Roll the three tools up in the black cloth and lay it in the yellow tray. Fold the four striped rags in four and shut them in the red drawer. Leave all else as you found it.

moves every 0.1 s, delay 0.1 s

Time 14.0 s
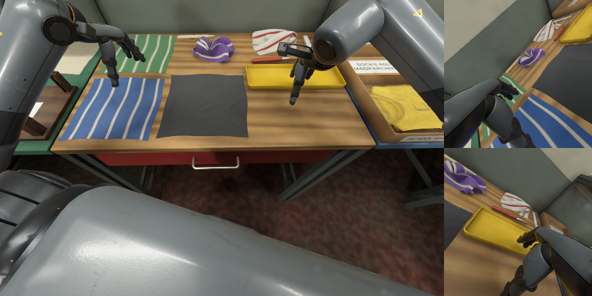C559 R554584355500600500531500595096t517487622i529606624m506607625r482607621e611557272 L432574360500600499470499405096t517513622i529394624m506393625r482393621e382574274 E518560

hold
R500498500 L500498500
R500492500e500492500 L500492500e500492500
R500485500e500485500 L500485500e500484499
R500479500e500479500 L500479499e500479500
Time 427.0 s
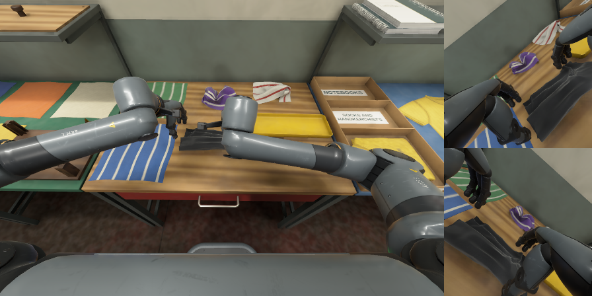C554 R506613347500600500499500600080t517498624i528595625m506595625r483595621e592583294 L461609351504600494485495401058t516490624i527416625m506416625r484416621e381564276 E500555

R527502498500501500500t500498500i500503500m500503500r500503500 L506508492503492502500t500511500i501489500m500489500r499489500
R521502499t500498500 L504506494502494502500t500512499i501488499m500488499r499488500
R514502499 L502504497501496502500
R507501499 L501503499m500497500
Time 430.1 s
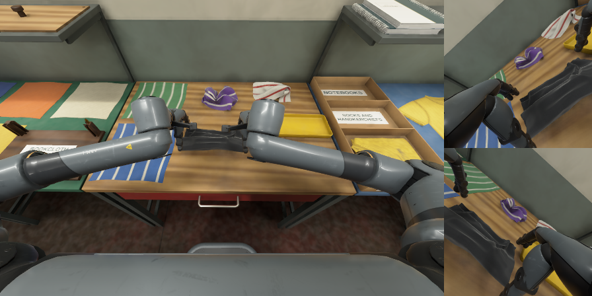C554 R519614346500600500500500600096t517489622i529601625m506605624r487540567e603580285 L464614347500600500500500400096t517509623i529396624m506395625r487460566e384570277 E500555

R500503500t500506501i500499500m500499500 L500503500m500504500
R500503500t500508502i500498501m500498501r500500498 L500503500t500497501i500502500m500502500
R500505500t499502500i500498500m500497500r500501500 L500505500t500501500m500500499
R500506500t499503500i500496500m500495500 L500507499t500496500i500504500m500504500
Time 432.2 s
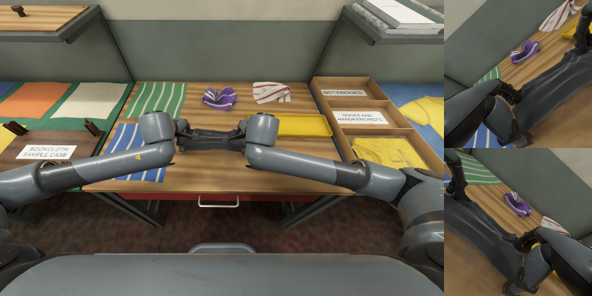C554 R520624346500600500500500600072t517502624i528592625m506591625r487540567e602584283 L464624347500600500499500400069t517496624i527411625m506411624r487460567e385574276 E500555

R500506499 L500505500
R501503500 L500503500
R501502500m500501500
L500501500
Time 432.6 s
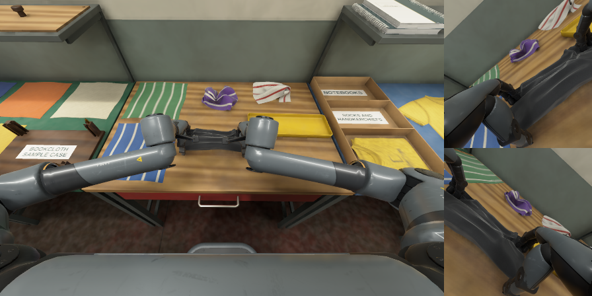C554 R520626346500600501500499600072t517502624i528592625m506591624r487540567e603584283 L463626347500600500499500400069t517496624i527411625m506411624r487460567e385575276 E500555

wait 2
Rt500502500i500498500m500499501
Rt500503500i500499500m500498500 Lt500496500i500502500m500502500r500500499
Rt500508500i500497500m500495500r500500497 Lt500498500
R500502500t501512500i500494500m500493499 Lt500496500i500502500m500503500
Rt500509500i500495500r500500497 Lt500491500i500504500m500505500r500500497
Rt500499500i500499500m500501501r500500499 Lt500487500i500507500m500507500
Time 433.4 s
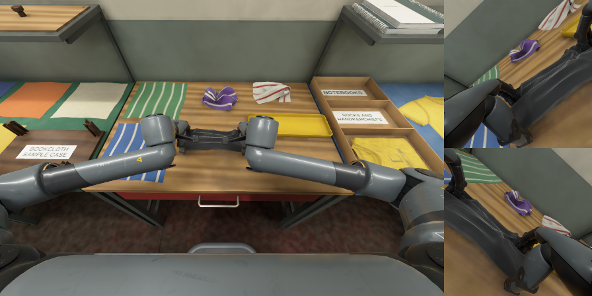C554 R520626346500600500500500600061t517509624i527586625m506585624r487540564e603583283 L463626347500600500499500400064t517493624i527413625m506413624r487460566e385575276 E500555

Rt500496500i500502500m500503501r500500503 Lt500487500i499507500m500507500r500500497
Rt500495500 Lt500504500i500499500m500498500r500500503
Ri500501500m500503501 Lt500508500m500496500
Lt500510499
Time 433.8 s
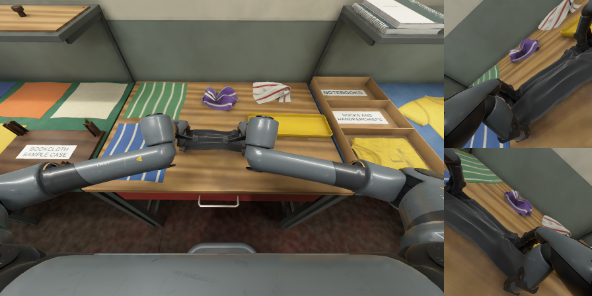C554 R520626346500600501500499600064t517506624i527587625m506586624r487540566e602584283 L463626347500600500500500400052t517486624i527417625m506417624r487460565e385575276 E500555

Rt500498499m500503500 Lt500508499
Rt500500499 Lt500504500i500499500
Rt500501500 Lt500499500
Rt500503501m500500501 Li500501500m500500501
Rt500504501 Lt500496500m500501500
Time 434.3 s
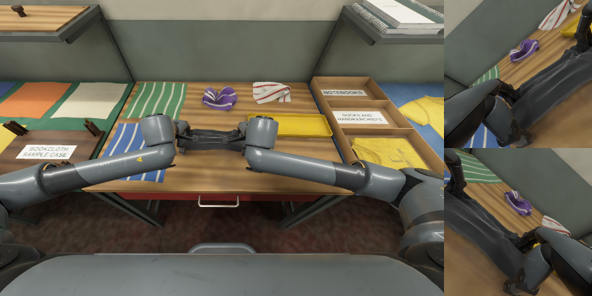C554 R520626346500600501500499600066t517505623i527587625m506588624r487540567e602584283 L463626347500600500499500400063t517495623i527415625m506415624r487460567e385575276 E500555

Rt500509500i500497500m500497500r500500499 Lt500498500
R500502501t501513499i500495500m500494499r500500497 Lt500496500i500501500m500501500
Rt501513499i500494500m500493499 Lt500499500
Rt501511499i500495499m500494499r500500497 Lt500498500
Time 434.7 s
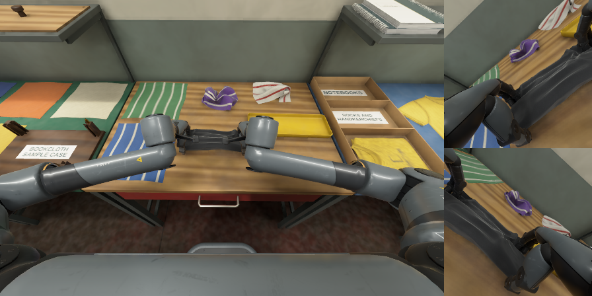C554 R519626346500600500500500600057t517511624i527585625m506585624r487540565e602584283 L463626347500600500500500400059t517491623i527416625m506416624r487460567e385575276 E500555

Rt500506500i500495500m500496500r500500497 Lt500498500i500501500
Rt500501500i500498500r500500499 Lt500496500m500501500
Rt500496500i500501500m500502501r500500502 L500501501t500491500i500504500m500504500r500500498
Rt500492500i500503500m500504501r500500504 Lt501487499i500507499m500507499r500500497
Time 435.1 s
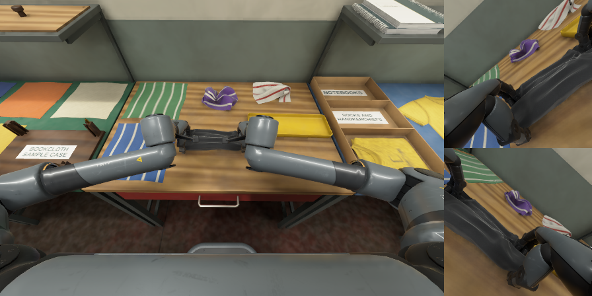C554 R519626347500600500500500600043t517519623i527579625m506578624r487540562e602584283 L463626347500600500499500400056t517489623i527417625m506416624r487460567e385575276 E500555

Rt500491500i500504500m500505500r500500504 Lt501488499r500500497
Rt499492500m500504500 Lt500493500i500504500m500504500r500500497
Rt499494500m500504500 Lt500498500i500503500m500503500r500500497
Rm500503501 Lt499500500r500500497
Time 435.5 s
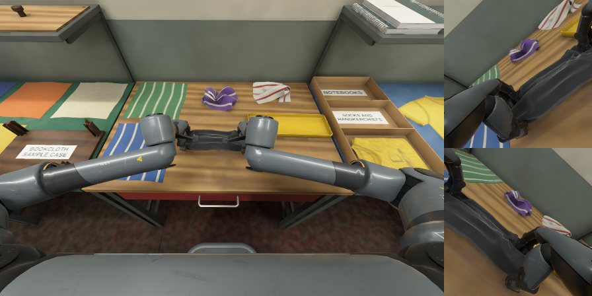C554 R519626347500600500500500600055t517511623i527583625m506583624r487540566e602584283 L463626348500600500500500400038t517478623i526424624m506423624r487460563e385575276 E500555

Rt500500501i500499500m500501501 Li500502500m500502500r500500497
Rt500505500m500499500 Lt500501500i500500501m500500501r500500499
Rt501510500i500496500m500497500r500500498 Lt500505501i500498501m500497501r500500503
Rt501515499i500494500m500495499r500500497 Lt500508501i500495501m500495501r500500506
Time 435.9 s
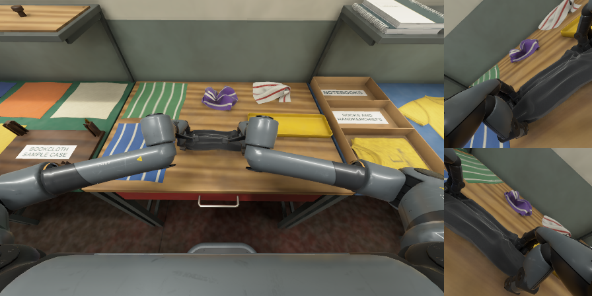C554 R519626347500600501500499600058t516509624i527583625m506584624r487540567e602584283 L463626348500600500500500400036t517478623i526426624m506425624r487460560e385575276 E500555

Rt501500500i500500501m500499500r500500499 Lt500507500i500495500r500500506
R501502501t500497500i500502500m500500501r500500502 Lt500506500i500496500
Rt500494501m500501501 Lt500505500i500497499m500498500
Rt499496500 Lt500502500
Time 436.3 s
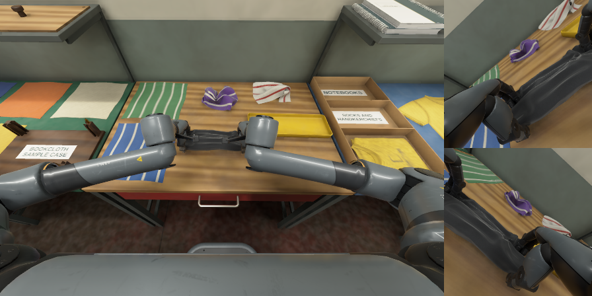C554 R519626347500600500500500600049t517515623i527580625m506581624r487540565e602583283 L463626348500600500500500400048t517485623i526421625m506422625r487460567e385575276 E500555

Rt499499500i500499500m500499500 Lt500498500i500501500m500501500
Rt500503500i500498500 Lt500495500
Rt500509500i500496500m500497500r500500498 Lt500490499i500504500m500504499r500500498
Rt501513498i500494499m500494499r500500497 Lt501486499i500506500m500506499r500500497
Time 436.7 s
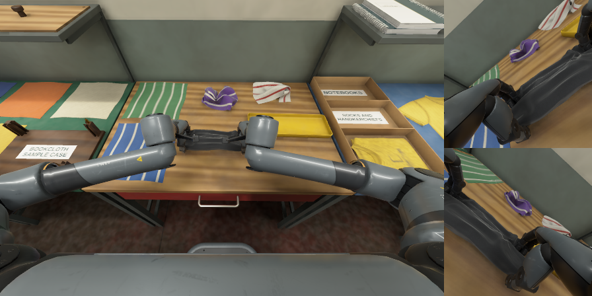C554 R520626347500600500500500600050t517513624i527580625m506580624r487540567e602583283 L463626348500600500500500400047t517485624i526421625m506422624r487460567e385575276 E500555

Rt501513498i500494499m500494499r500500497 Lt501487498i500507499m500506499r500500497
Rt501511498i500495499m500494499r500500497 Li500506499m500506499r500500497
R500501501t500504500i500497500m500497500r500500497 Lt500497500i500504500m500504500r500500497
R500501500t499499501r500500497 Lt499502501m500501501r500500497
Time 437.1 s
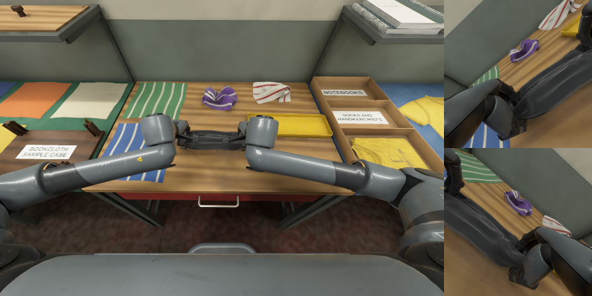C554 R520626347500600500500500600029t518527622i526574624m506573623r487540563e602583283 L463626348500600500500500400026t518471622i526428624m506430623r487460563e385575275 E500555

Ri500499501 Lm500500501
Rt499496501i500500501m500501501r500500501 Lt499504500i500499500m500499500r500500501
Rt499493501i500502501m500502501r500500505 Lt500506501i500498500m500497500r500500504
Rt500492501m500503501r500500506 Lt500507501m500496501r500500506
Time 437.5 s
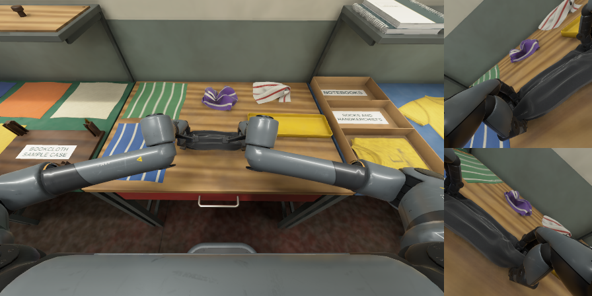C554 R520626347500600501500499600031t517526623i526573625m506573624r487540561e602584283 L463626348500600500500500400029t517474623i526428624m506430624r487460562e385575276 E500555

Rt500493501i500503500 Lt500506501i500498501
Rt500494501 L500501501t500506501
Rt500495500 Li500499500m500499500
Rt500495500 Lt499504500m500499500
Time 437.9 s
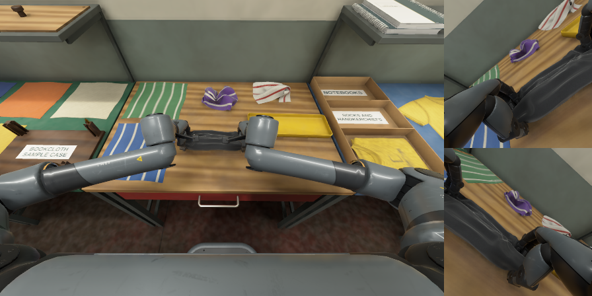C554 R520626347500600500500500600038t517520624i526576625m506575625r487540566e602583283 L463626348500600500500500400037t517480624i526427625m506427625r487460567e385575276 E500555

Rt500499500 Lt499500500i500501500m500501500
R500502500t500507500i500497500m500498500r500500499 Lt500497500
Rt500512499i500495500m500495499r500500497 Lt500492499i500504499m500503499r500500498
Rt501515497i500494499m500494498 Lt501487498i500506499m500505499r500500497
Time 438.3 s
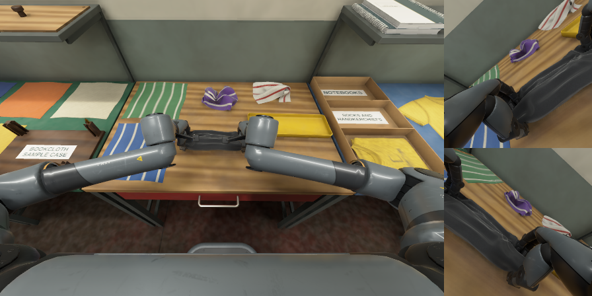C554 R519626347500600500500500600037t517520624i526574625m506574624r487540566e602583283 L463626348500600500500500400036t517479624i526427625m506427625r487460567e385575276 E500555

Rt501513498i500494499m500494499r500500497 Lt501487498i500506499m500506499r500500497
Rt500506499r500500497 Lt501490498i500505499m500505499r500500497
Rt500500501i500498500m500499501r500500497 Lt500495499r500500497
R500501500m500499501r500500497 Lt500499500i500503500m500502500r500500497
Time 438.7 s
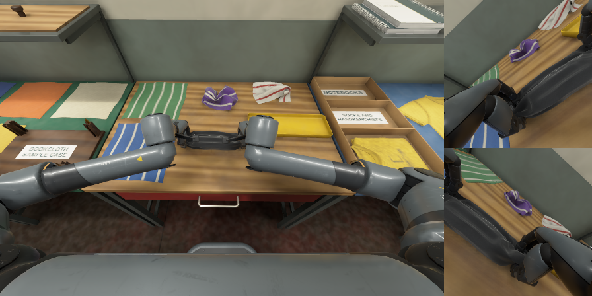C554 R520626347500600500500500600017t517534622i525568624m506567623r487541562e602584283 L463626348500600500500500400016t518466621i525433623m506434623r487459563e385575276 E500555

Rt500497501r500500497 Lt500501501r500500497
Rt500501500i500497500m500498500r500501498 Lt500498500i500503500m500502500r500500497
L500500501t500496500i500503500m500503500
Rt500504499i500496500m500497499r500501499 Lt500494499i500504500m500504500r500499498
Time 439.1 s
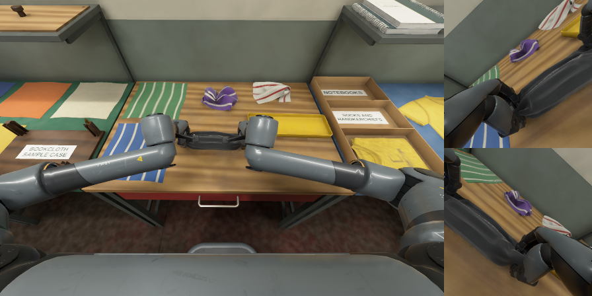C554 R520626347500600500500500600017t517533622i525567624m506566624r487541558e602584283 L463626348500600500500500400013t518465622i525436624m506436623r487459559e385575276 E500555

R500501501t500508498i500495499m500496499r500501499 Li500504499
Rm500496499 Lt500495498i500505499m500504499r500499499
Rt501506498i500496499m500497499r500501499 Lt500496499r500499499
Rm500497500 Lr500499499
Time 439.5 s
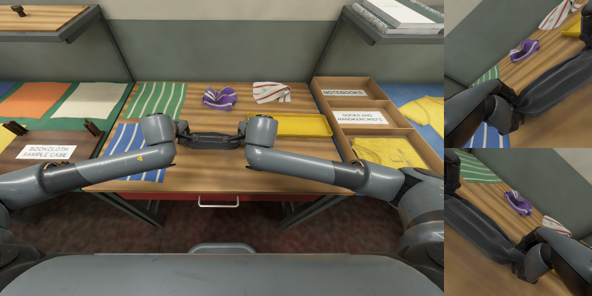C554 R520626347500600500500500600005t518540620i525562623m506561623r486542557e602584283 L463626348500600500500500400003t518460621i525440623m506440623r487458557e385575276 E500555

Rt500502500i500498500 Lt500496499i500503499m500502499
Ri500498500 Lm500503500
Rt500502500i500498500m500499500 Lt500496499i500504500
R501501501t500503500i500497500m500498500
Lt500495499m500503499
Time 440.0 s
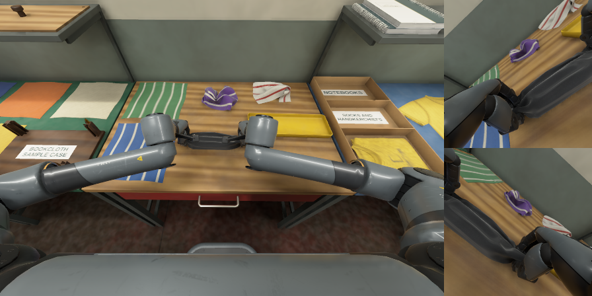C554 R519626347500600500500500600001t518542620i525560623m506559623r486543557e602584283 L463626348500600500500500400002t518460621i525441624m506442623r486457556e385575276 E500555

Rt500503499i500497499m500497499 L500501501t500494499i500505499
R500501500t500505499i500496499m500497499 L500501501t500493498m500504499
hold
Lt501492497i500506498
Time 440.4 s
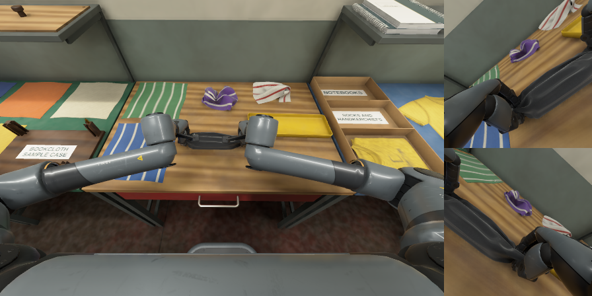C554 R520626348500600500500500600000t518542621i525559623m506557623r486543557e602584283 L464626348500600500500500400001t517460622i525441624m506442624r486457556e385576276 E500555

Rm500497499 Lm500504498
Rt500505498i500495499
hold
Rt501506498m500497499
hold
hold
Rm500497499
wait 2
Ri500495499m500497499
hold
Rt500507498
Ri500495498
Ri500494498m500496498
Rt501508497
hold
R500501500 L500500500
R500499500 L500499500e499496502
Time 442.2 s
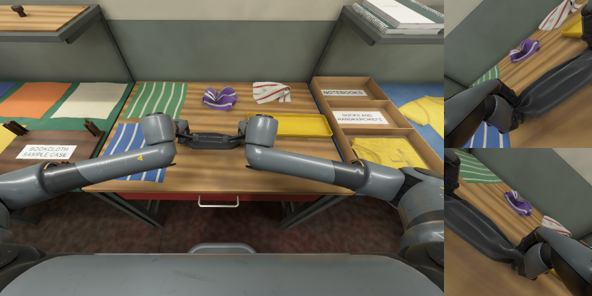C554 R520626348500600501500499600000t518542622i525559624m506556623r486543557e602584283 L463626348500600500500500400001t518460622i525441624m506443623r486457556e385576276 E500555

R500497501 L500496500
R500494501 L500494500
R500492500m500496499 L500493500
R500492499 L500492500
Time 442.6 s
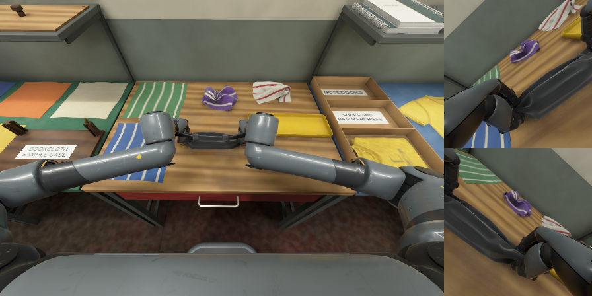C554 R520624348500600500500500600000t518542622i525559624m506556623r486543557e602583283 L464624348500600500499500400001t518459622i525442624m506443623r486457556e385574276 E500555

R500493499 L500492500
R500493500 L499492500
R500492500 L500492500
R500492500 L500493500
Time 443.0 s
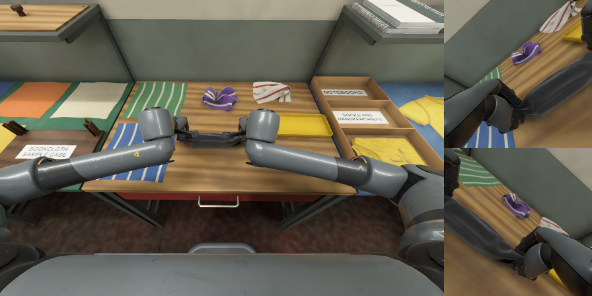C554 R520621347500600500500500600000t518542622i525559624m506556624r486543557e602582284 L463621348500600500500500400001t518459622i525442624m506443623r486457556e385573277 E500555

R501493500 L500493500
R500493500 L500493500
R500493500 L500493500
R500494500 L500495500
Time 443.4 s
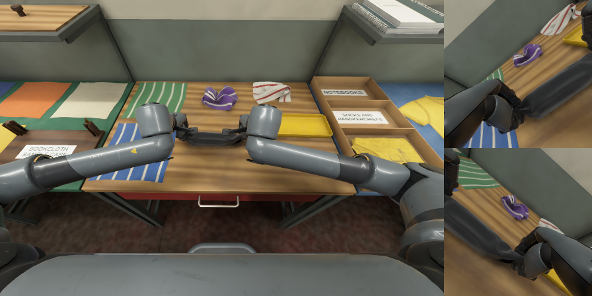C554 R520618348500600500500500600000t518542622i525559624m506556624r486543557e602581285 L464618348500600500499500400001t518459622i525442624m506443623r486457556e384571277 E500555

R500496500 L500497500
L500498500
hold
hold
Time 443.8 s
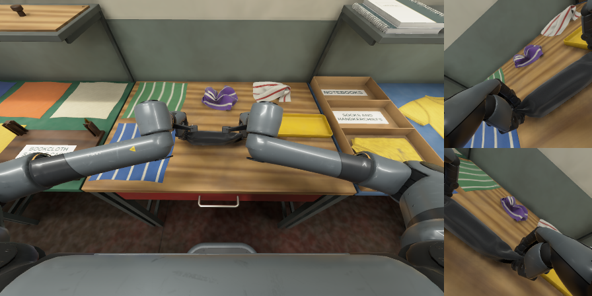C554 R520617348500600500500500600000t518542622i525559624m506556624r486543557e602581285 L463617348500600500500500400001t518459622i525442624m506443623r486457556e384571277 E500555

hold
hold
hold
hold
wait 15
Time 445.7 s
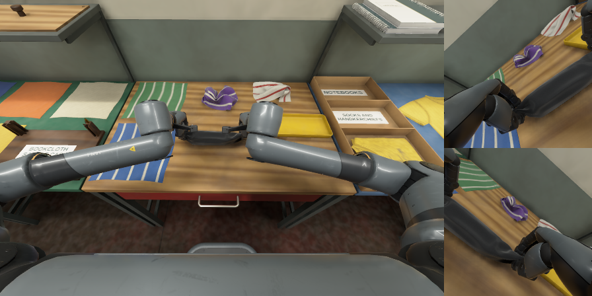C554 R520617348500600500500500600000t518542622i525559624m506556624r486543557e602581285 L464617348500600500500500400001t518459622i525442624m506443623r486457556e384571277 E500555

hold
hold
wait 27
R503498499 L503498499
R507495498 L507495498
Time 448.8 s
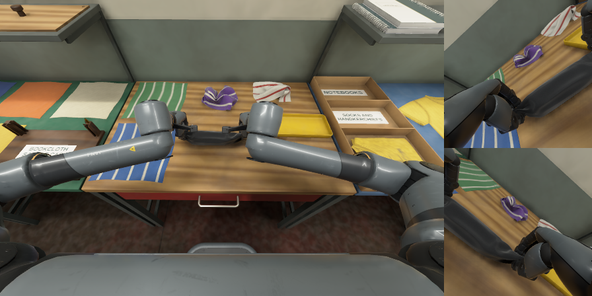C554 R520617348500600500500500600000t518542622i525559624m506556624r486543557e602581285 L464617348500600500500500400001t518459622i525442624m506443623r486457556e384571277 E500555

R512492498 L512492498
R517491498 L516490498
R520491498e514487490 L519490497
R521492499e517485488 L521491498
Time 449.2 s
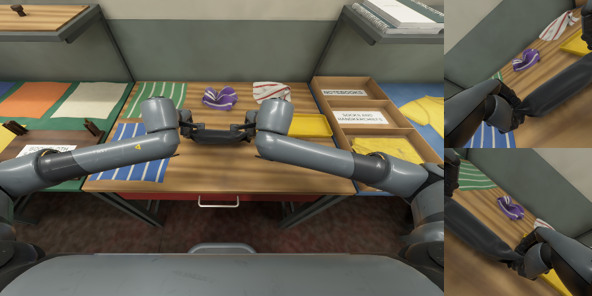C554 R526613347500600500500500600000t518542622i525559624m506556624r486543557e606578282 L469613347500600500499500400001t518459622i525442624m506443623r486457556e387572281 E500555

R522493499 L523495499
R524496499 L524497499
R525499500 L525498499
R526499500 L526499500e521504518
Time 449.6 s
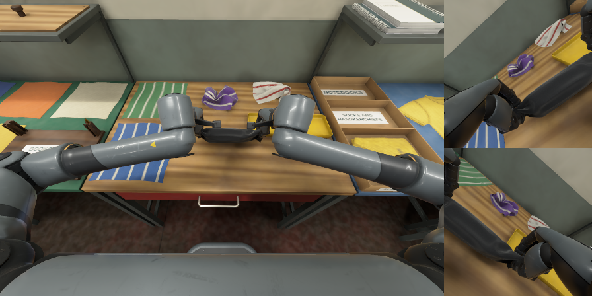C554 R536611346500600500500500600000t518542622i525559624m506556624r486543557e613573276 L480611347500600500500500400001t518459622i525442624m506443623r486457556e394575288 E500555

R527499500 L527499500
R528499500 L527499500
R528500500 L528499500
R529499500 L529499500
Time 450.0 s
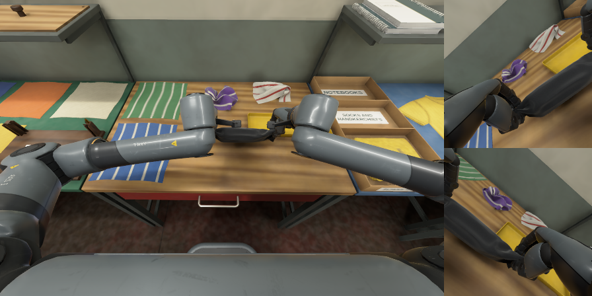C554 R548611346500600500500500600000t518542622i525559624m506556624r486543557e620566267 L492611347500600500500500400001t518459622i525442624m506443623r486457556e404578295 E500555

R530499500 L529499500
R530500500500501500500 L530499500
R530500500e507471482 L530499500e526499513
R530499500 L530499500
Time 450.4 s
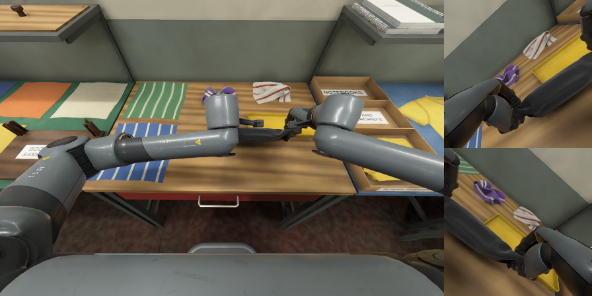C554 R561611346500600500501500600000t518542622i525559624m506556624r486543557e625557258 L505611347500600500500500400001t518459622i525442624m506443623r486457556e416580301 E500555

R530499500 L529499500500501500500
R528500499 L528499500
R527499500500501500500 L527499500
R526499500 L526499501
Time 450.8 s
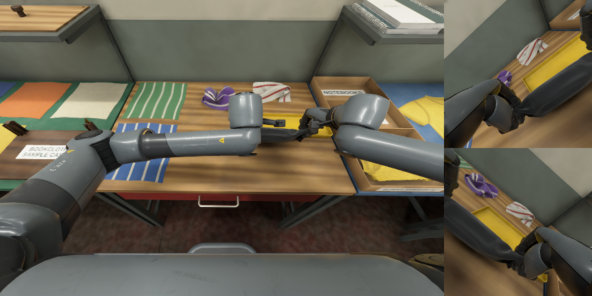C554 R574611346500600500501500600000t518542622i525559624m506556624r486543557e626543250 L517611347499600499499499400001t518459622i525442624m506443623r486457556e427579306 E500555

R525500500 L525500501501501499500
R524500501 L524500501
R523500503 L522500504e520494505
R521500505500501500500 L520500507500501500500
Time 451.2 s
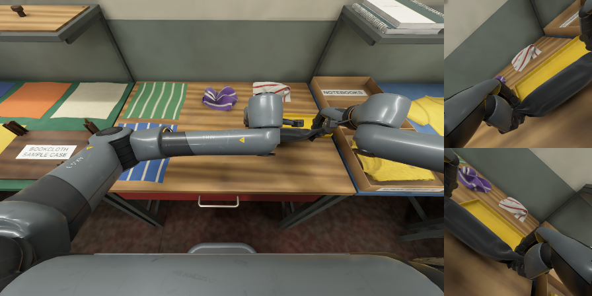C554 R585611347500600500502500600000t518542622i525559624m506556624r486543557e625532247 L528611348500600500498500400001t518459622i525442624m506443623r486457556e438579308 E500555

R518501509 L517501511
R515502513500501499500 L515501513
R511502515 L512501514
R509502515 L509501515
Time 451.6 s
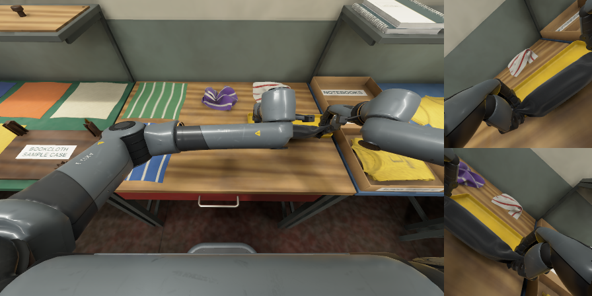C554 R592611351500600500503500600000t518542622i525559624m506556624r486543557e625533247 L536611353499600500497500400001t518459622i525442624m506443623r486457556e446576310 E500555

R506501515 L505502516
R503502515 L503502515
R501502515 L501502515
R501502514 L500503514
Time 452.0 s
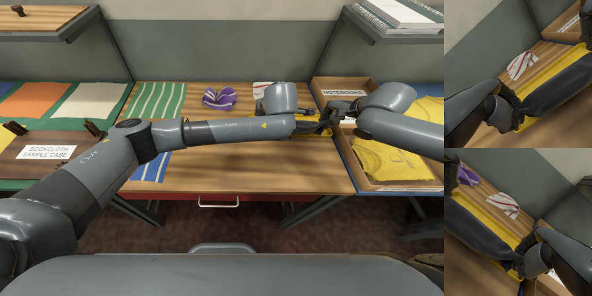C554 R594612358500600500503500600000t518542622i525559624m506556624r486543557e626542250 L538612360500600500497500400001t518459622i525442624m506443623r486457556e450575310 E500555

R501503513 L500504512
R500504511 L500504511
R500504510 L500504511
R500505510 L500505510
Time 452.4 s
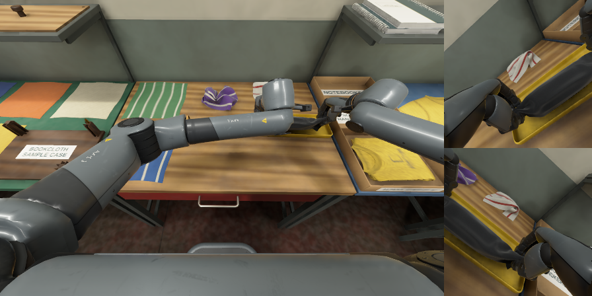C554 R595614363500600500503500600000t518542622i525559624m506556624r486543557e626549255 L538614365500600500497500400001t518459622i525442624m506443623r486457556e451574310 E500555

R500506509 L500506508
R500507507 L500507507
R499508505 L500507506
R500508505 L499508505
